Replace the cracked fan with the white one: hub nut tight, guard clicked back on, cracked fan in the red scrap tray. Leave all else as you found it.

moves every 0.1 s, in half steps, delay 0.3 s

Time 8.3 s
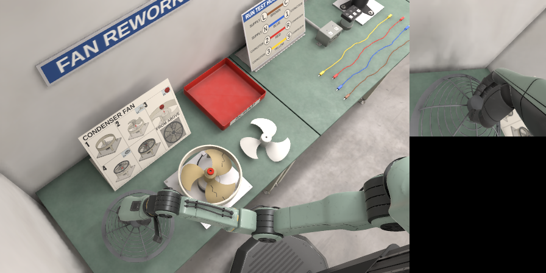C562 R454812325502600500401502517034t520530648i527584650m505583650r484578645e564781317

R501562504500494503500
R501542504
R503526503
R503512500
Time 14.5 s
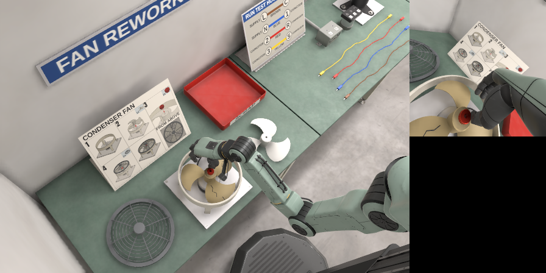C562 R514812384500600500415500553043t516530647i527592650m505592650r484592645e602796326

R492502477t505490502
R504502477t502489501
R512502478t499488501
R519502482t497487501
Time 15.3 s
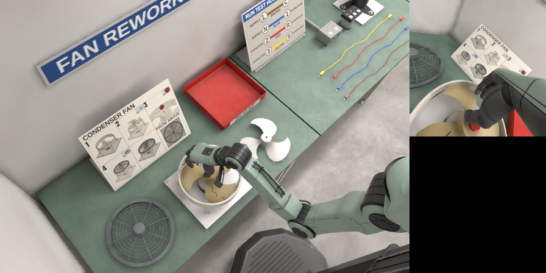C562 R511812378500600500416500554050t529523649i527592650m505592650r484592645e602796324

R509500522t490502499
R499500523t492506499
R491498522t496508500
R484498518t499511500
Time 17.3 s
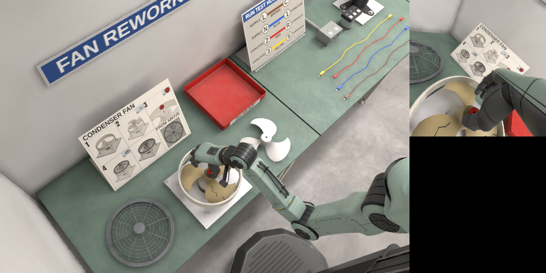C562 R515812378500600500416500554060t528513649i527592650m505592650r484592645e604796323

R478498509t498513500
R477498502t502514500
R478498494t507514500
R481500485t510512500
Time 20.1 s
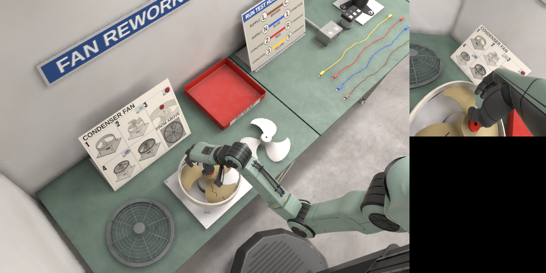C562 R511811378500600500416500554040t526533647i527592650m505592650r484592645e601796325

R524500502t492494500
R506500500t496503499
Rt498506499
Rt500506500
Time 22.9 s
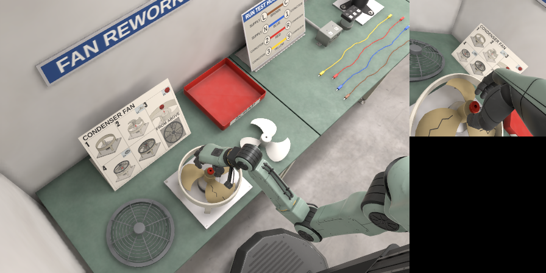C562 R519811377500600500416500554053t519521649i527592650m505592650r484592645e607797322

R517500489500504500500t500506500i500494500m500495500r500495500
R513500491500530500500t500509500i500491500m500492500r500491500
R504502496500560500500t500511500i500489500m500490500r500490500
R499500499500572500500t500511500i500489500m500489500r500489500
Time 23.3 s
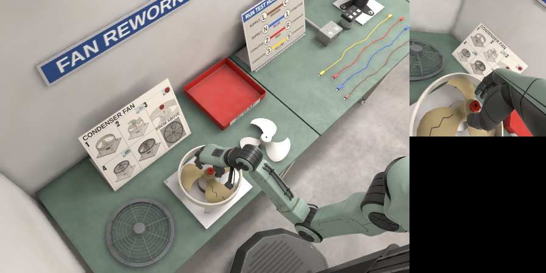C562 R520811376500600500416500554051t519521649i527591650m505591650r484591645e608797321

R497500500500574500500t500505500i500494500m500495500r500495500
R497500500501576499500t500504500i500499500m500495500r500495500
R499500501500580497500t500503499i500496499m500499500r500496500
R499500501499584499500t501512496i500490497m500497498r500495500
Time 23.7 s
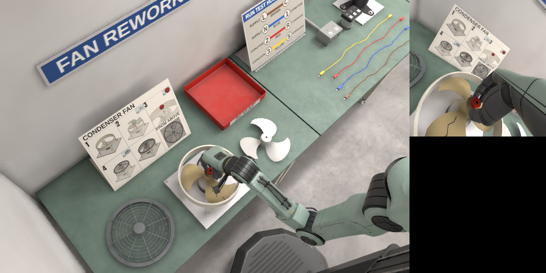C562 R521811375499600500447500585026t520534649i527579651m505579650r484579646e608797319

R497498500501576499500t502521493i499486496m500495498
R499498499501544499500t503523492i499485495m500495498
R500498500499502499500t504523493i499484495m500495499r500498500
R501498501499454499500
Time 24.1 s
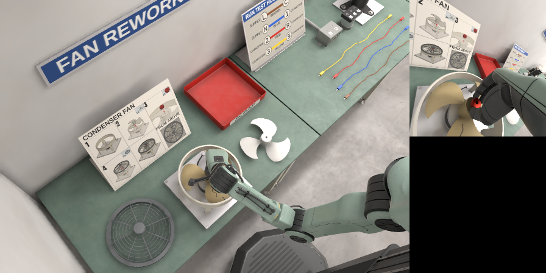C562 R521811375499600500506500600021t519536648i528576650m505576649r484573646e597795320

R501498501500422500500t504521493
R501498501500416500500t504519494i499486496m501497499
R501498501500420500500t502517495i499487496m501498499
R501498501500424503500t501514496i499489497m500499499
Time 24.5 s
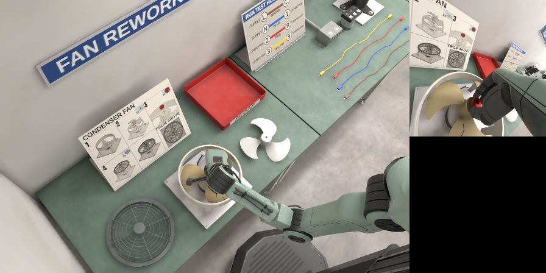C562 R520811375500600500495500600018t519538648i527576650m505574649r484571646e596795320

R501498501500426503500t501513496
R501498501500426500500t501512497m500499500
R501498501500426500500i500489497
R500498500499426501500t500511497
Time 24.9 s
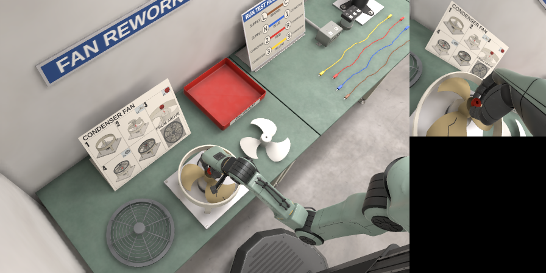C562 R521811375500600500439500579019t520537648i527577650m505574648r484571646e607797319

R500498500499426501500i500490497
R501498501499424501500t500510497
R501498501499420501500i500491497m500499499
R501498501499418499500t500509498
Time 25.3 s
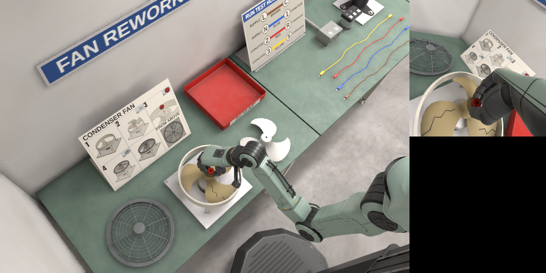C562 R521811375501600500406500534019t520537648i527576650m505574649r484571646e609797322

R501498501499414499500t501509498i499492498
R500498503499412499500t502513496i499490497m500498499
R499496501497442500500t503514496
R500494500497480500500t502514496i500488497m500497499r500499500
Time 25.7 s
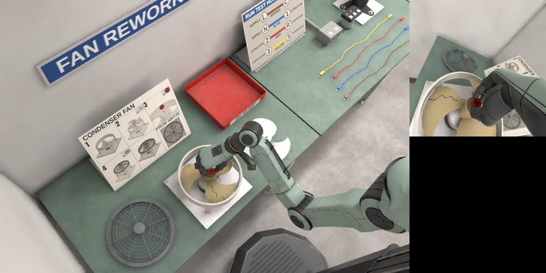C562 R521811375500600501404500473020t519537648i528576650m505575649r484571646e602795332

R501494499t502514496m501496499
hold
hold
Rt502513497i499489497m500497499
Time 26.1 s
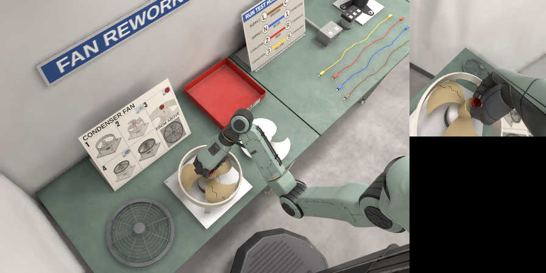C562 R521810376499600500419500441019t519537648i528576650m505575648r484571646e595791341

Rt502512497
Rt502511497i499490497
R501494499t502515496i499488496
R501482499500502500500m500496499
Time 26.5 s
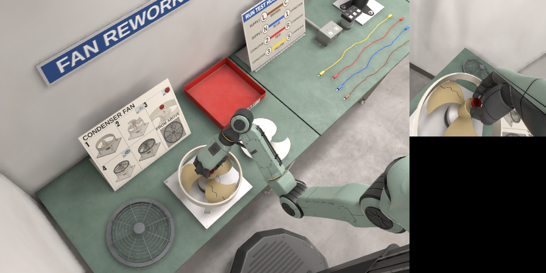C562 R521810376500600500419500442019t519537648i528576650m506574649r484570646e595791341

R495478486500506500500t502516495
R486482459500512500500
R478488433501516499500
R472494414500520500500
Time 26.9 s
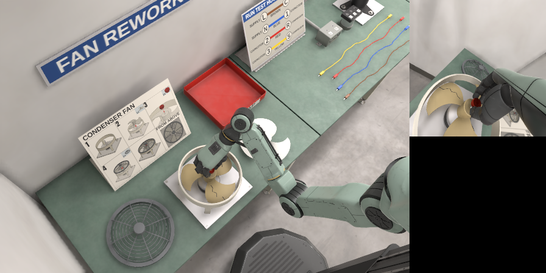C562 R521807375500600500418500443019t519537648i528576650m505574649r484570646e595790341

R470500404500522500500
R469500403500522500500
R469500403499522501500
R469500406499522501500
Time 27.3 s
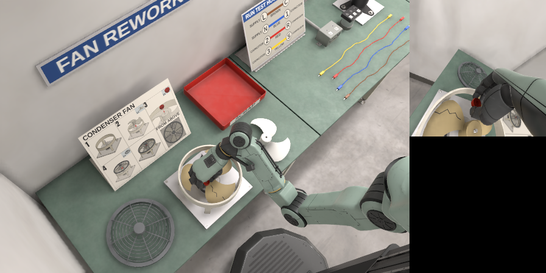C562 R515805360500600500411501455019t519537648i528576650m505574649r484570646e596793334

R470506407499522501500
R472522409499522501500
R476546421500522503500
R483572447500522503500
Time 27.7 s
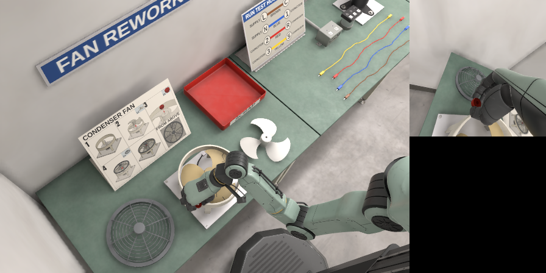C562 R508806338501600500404501471019t519537648i528576650m505574649r484570646e599796323

R492590474499522501500
R497600491499522501500
R500602500500522503500
R501600501501522501500
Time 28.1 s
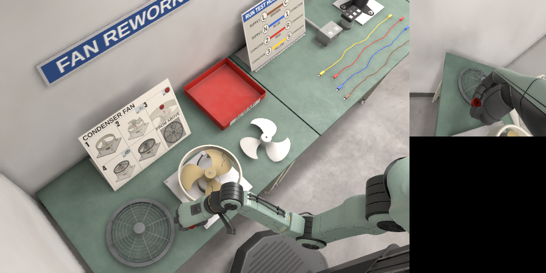C562 R503818323501600500401501488019t519537648i528576650m505574649r484570646e606797315

R503588500500520500500
R501566501499514501500
R501546501500508503500t503515496i499487496m501496498
R501528501501504501500
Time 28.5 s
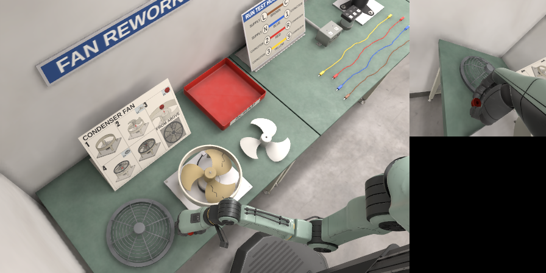C562 R503839323501600500400501504019t519537648i528576650m505574649r484570646e615798313

R501516501
hold
hold
Rt501513497i499490497m500497499
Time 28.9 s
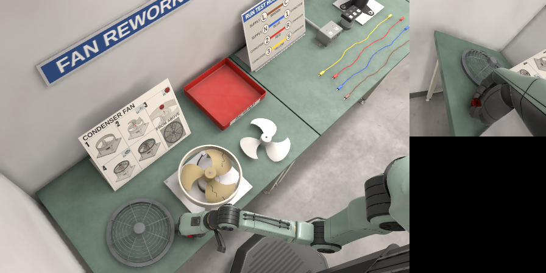C562 R503848323500600500401500510019t520537648i528576650m506573649r484570646e618799312

Rt500505499i500496499m500499500
Rt500499500i500501500m500501500
Rr500501500
Ri500501500m500501500r500502500
Rt501500500i500501500m500501500
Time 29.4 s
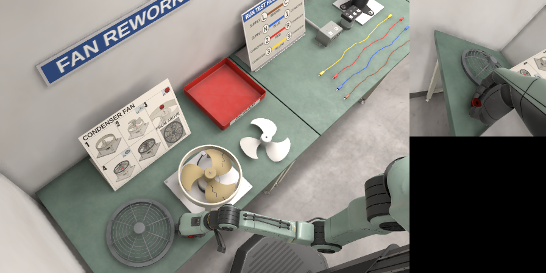C562 R503848323500600500401500510020t520536649i528576650m506573649r484570646e618799312

Rt500498500i500503500m500503500r500503500
Rt500494500i500509500m500507500r500508500
Rt500489500i499513500m500511501r500512500
Rt500485499i499516499m500512501r500512500
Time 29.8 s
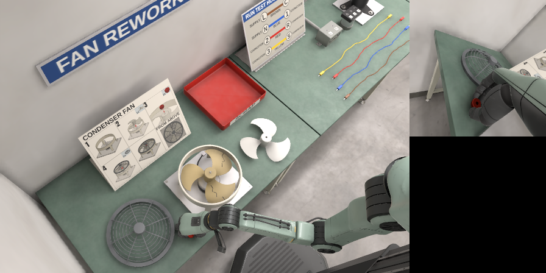C562 R503848323500600500401500510023t520534649i528577650m506575649r484572646e618799312

Rt500482499i499517499m500512501r500513500
Rt499488500i499517499m500511501r500514500
Rt499496500i500509499m499508500
Rt500501501i500499501m499507500
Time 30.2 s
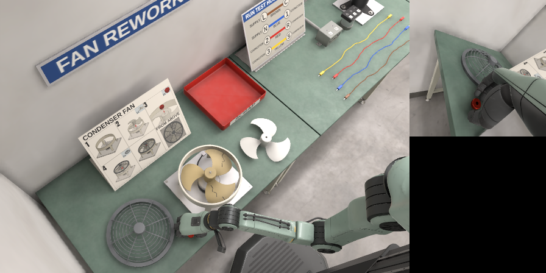C562 R503848323500600500401500510039t520527649i528586650m506584649r484581646e618799312

Ri501494501
Ri500494501m500503500
Rt500501500
Rt500504500i500499500m501500500
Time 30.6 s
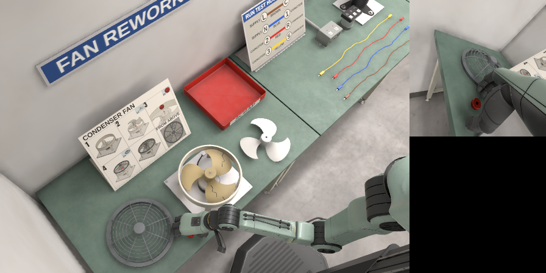C562 R503848323500600500401500510067t519514648i527603649m505596650r484596646e618799312

R500498500t500509499i500497500m500497500
R500482500500502500500t501514499i500494500m500495500
R500460500500506500500t500497500i500499500m500498500
R500436500500510500500i500502500
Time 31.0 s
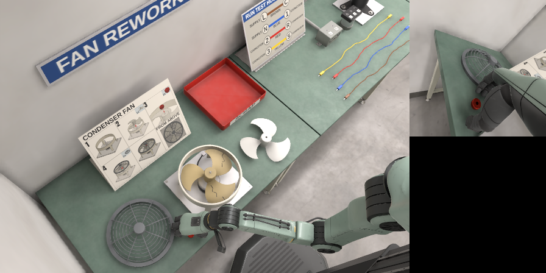C562 R503848323500600500401500510063t519516649i527597650m505599650r484597646e618799312

R499416501500512500500
R499404501500514500500t500497500m500501500
R499400501500514500500
R503400509500514497500
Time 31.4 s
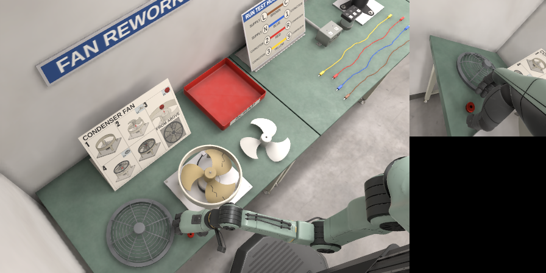C562 R503838323500600500401500516060t519517649i527596650m505596650r484597646e618799312

R505404520500516497500
R513422546500516500500
R523446571500514500500
R528470589500514497500
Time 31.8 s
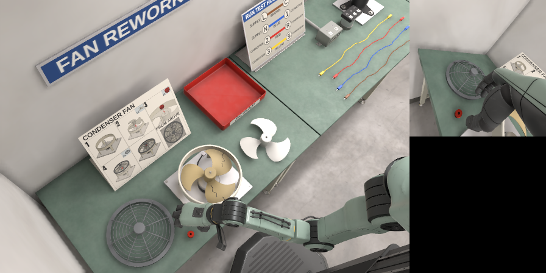C562 R503818324499600500403499525062t519516649i527597650m505597650r484597646e611798313

R530488596500514497500
R531498597501516499500
R532502596501516499500
R532500596501516499500
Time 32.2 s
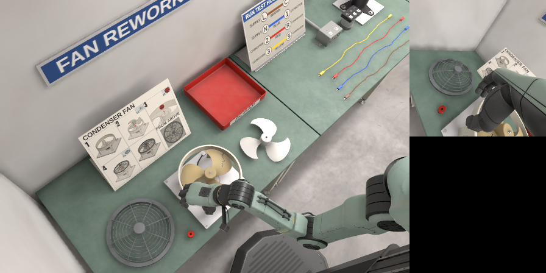C562 R509806340500600500407500537062t519516649i527597650m505597650r484597646e607798315

R530500596501514499500
R528506586501512499500
R523514571503512500500
R514528544503508500500
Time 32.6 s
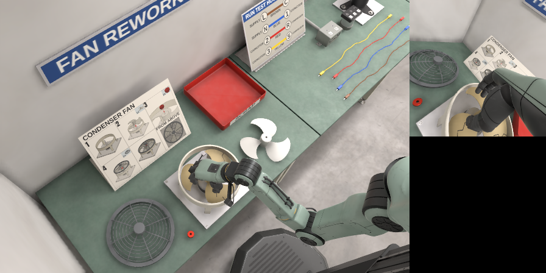C562 R515806359500600499412500547062t519516649i527597650m505597650r484597646e608797318

R506540519
R501544504
R500540500
R500524500
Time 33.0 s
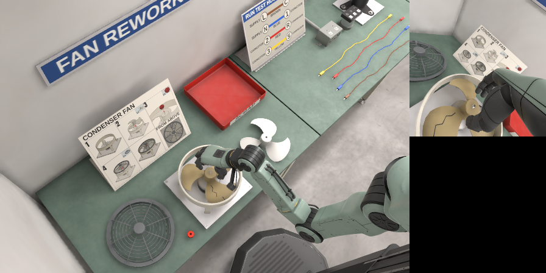C562 R521810375500600499416500553062t519516649i527597650m505597650r484597646e608797321

hold
hold
hold
Rt500504500i500497500m500497500r500497500
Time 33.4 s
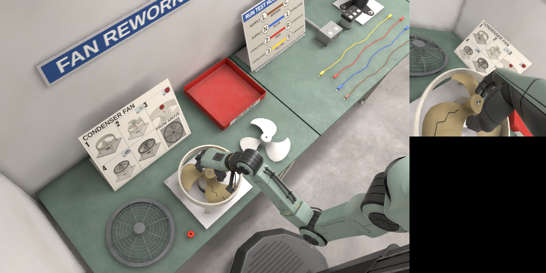C562 R521817375500600500416500554062t519516649i527597650m505597650r484597646e612798319

Rt500505500i500495500m500495500r500495500
Rt500505500i500495500r500495500
Rt500504500i500495500m500495500r500495500
Rt500504500i500495500m500495500r500495500
Rt500504500i500495500r500495500
Rt500504500i500495500m500495500r500495500
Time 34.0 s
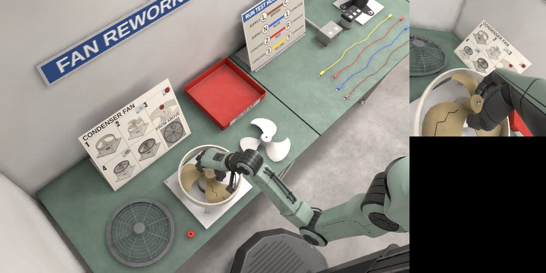C562 R521817375500600500416500554054t520520649i527592650m505592650r484593646e612798318

Rt500504500i500501500m500496500r500495500
Rt500504500m500496500r500495500
Rt500504499i500497499m500499500r500496500
Rt501516497i500489499m500496499
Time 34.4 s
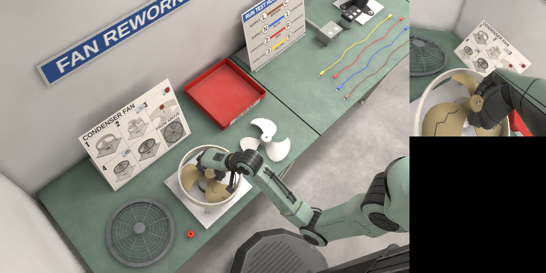C562 R521817375500600500416500554044t520524649i527588650m505587650r484587646e612798318

Rt502527493i500483497m500493498
R500494500t502531491i500482496m500491497
R500482500t503531491i499480495m500489497
R500464500m501488497r500498500
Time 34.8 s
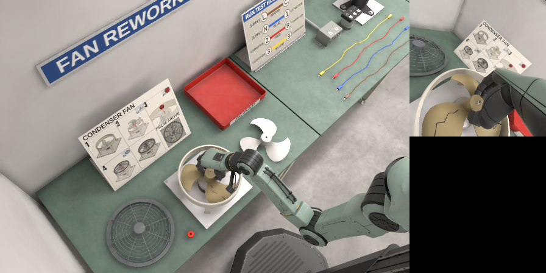C562 R521817375500600500416500554041t520526649i527587650m505586650r484581646e612798318

R500446500
R499432501
R499426501500502500500
R504432521499504499500
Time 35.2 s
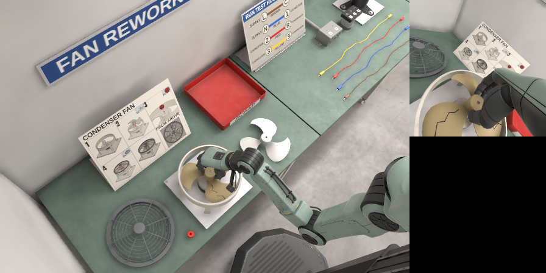C562 R521813375500600500416500554039t520528648i527587650m505585650r484581646e610798319

R510450557499508499500
R514470588500510500500
R518488604500512500500
R519496608500512500500
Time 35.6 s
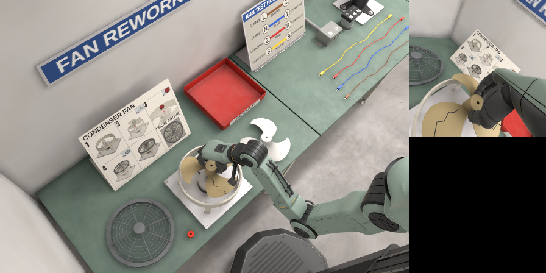C562 R521798377500600500416500555039t520528649i527586650m505585650r484579646e602796325

R519498608500512500500
R518498607501512499500
R518498607503514500500
R519500608503514500500
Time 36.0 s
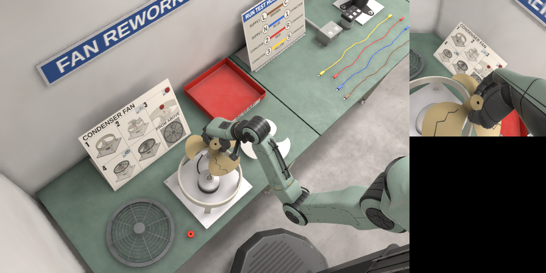C562 R525794398500600499421500562039t520528649i527586650m505585650r484579645e597792337

R519500608503512500500
R519498608503512500500
R518498607503512500500
R518498607503512500500
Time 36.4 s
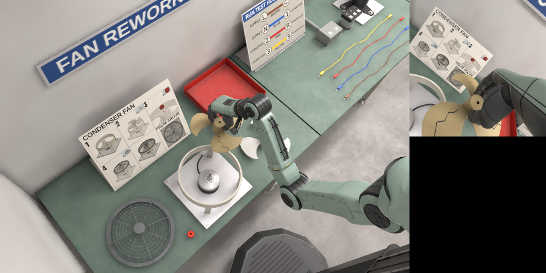C562 R529794422500600499428501569039t520528649i527586650m505585650r484579646e595788349

R518498607501512501500
R518498607501514501500
R518500607503514500500
R517506605504512502500
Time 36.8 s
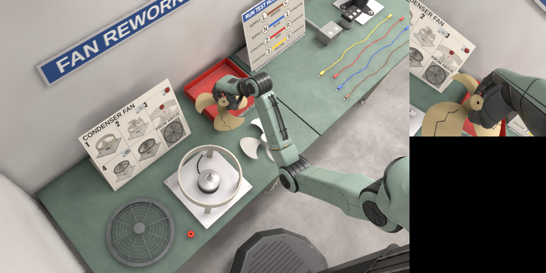C562 R533794443501600499433501575039t520528649i527586650m505585650r484579646e593780362

R517518602504512502500
R516538592503512500500t501530491m501489496
R512564577503512500500
R507586554504512502500
